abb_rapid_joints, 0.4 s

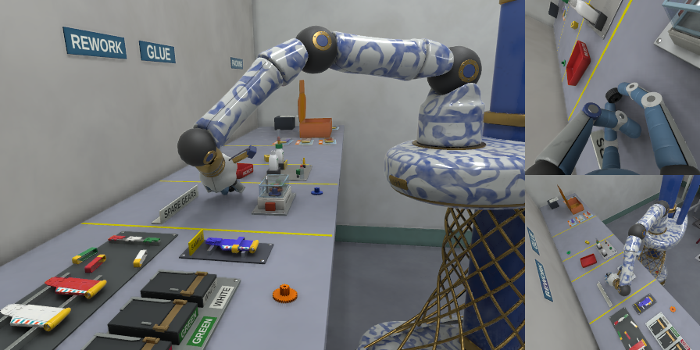R joints 10 74 19 58 -65 94 -37, 564 -191 31, -39 -75 -54, 25 48 -84, 30, tips 0 29 103, 20 6 151, -18 6 150. Torso joints 526. Base. Camera 746 699 282, -28 -93 -25, -95 30 -4
MoveAbsJ [9.6,74.4,19.4,58.0,-65.3,94.2,-37.0], vmax, fine, tool0;
g_MoveTo 29.8;
Set_thumb [0.0,28.5,102.6];
Set_index [19.7,6.4,150.6];
Set_middle [-18.4,5.9,150.4];
Set_torso [526.5];
Set_base [0.0,0.0,0.0];

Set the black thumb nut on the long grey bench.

MoveAbsJ [9.6,74.3,19.4,58.4,-65.3,94.0,-36.9], vmax, fine, tool0;
g_MoveTo 26.3;
Set_index [16.8,6.0,149.9];
Set_middle [-15.8,5.5,149.8];
